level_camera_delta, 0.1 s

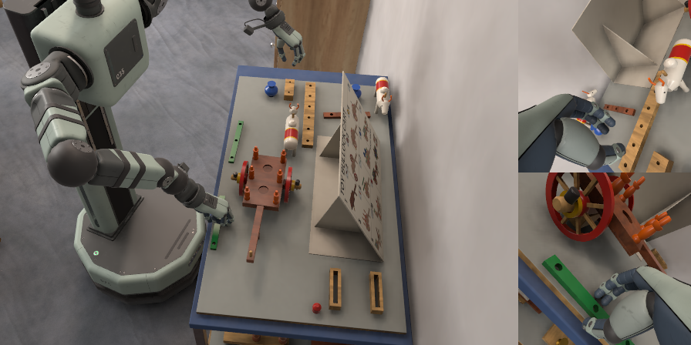R -93 1144 748, 0 100 -1, 100 0 -10, 27, tips 12 19 105, 20 59 106, 5 59 106, -9 33 55. L 108 987 1226, 7 100 -3, -88 8 47, 22, tips 12 -22 104, 20 -57 106, 5 -57 105, -8 -34 56. Base. Camera 1171, 1 78 62, 100 -2 0

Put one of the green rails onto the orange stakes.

R500503500t500500500i500500500m500500500r500500500 L500500500t500501500i500499500m500500500r500500500 B500500500
